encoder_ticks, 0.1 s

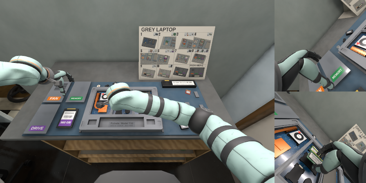R joints 61 11 -57 100 56 -126 117, 472 70 69, 9 0 -100, 100 2 9, 27, tips 12 19 104, 20 58 105, 5 59 105. L joints 95 89 -102 115 73 -49 76, 512 334 114, 0 0 -100, -100 2 0, 76, tips 13 5 105, 20 -84 105, 5 -84 105. Torso joints 245. Base. Head 0 43. Camera 140 3 526, 64 0 -77, 0 -100 0
2746,2170,1403,3189,2686,614,3382,27,12,19,104,20,58,105,5,59,105,3127,3062,883,3357,2876,1491,2913,76,13,5,105,20,-84,105,5,-84,105,245,0,0,2048,2047,2538

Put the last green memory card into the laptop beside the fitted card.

2745,2160,1393,3173,2669,622,3390,12,13,23,104,20,56,105,5,58,105,3127,3062,883,3357,2877,1491,2913,76,13,5,105,20,-84,105,5,-84,105,245,0,0,2048,2047,2538
